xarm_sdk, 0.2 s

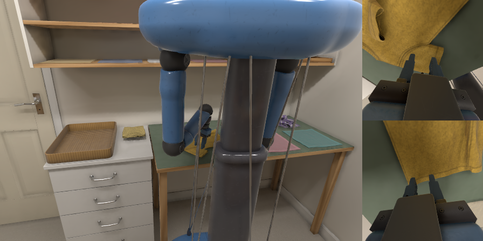R 453 -143 47, 14 5 -99, 95 26 15, 31. L 344 48 47, 10 8 -99, -70 -70 -13, 36. Base. Camera -725 264 620, 93 -9 -36, -9 -100 2
right.set_servo_cartesian([452.9, -142.9, 46.7, 171.6, -0.4, 105.2])
right.set_gripper_position(277)
left.set_servo_cartesian([344.1, 48.1, 47.4, -172.6, -0.8, -45.3])
left.set_gripper_position(330)
base.move(0.0, 0.0, 0.0)

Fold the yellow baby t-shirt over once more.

right.set_servo_cartesian([443.4, -146.1, 42.6, 176.7, -0.3, 105.2])
right.set_gripper_position(304)
left.set_servo_cartesian([329.3, 43.8, 43.0, -176.8, -0.5, -43.3])
base.move(0.1, 0.0, 0.0)
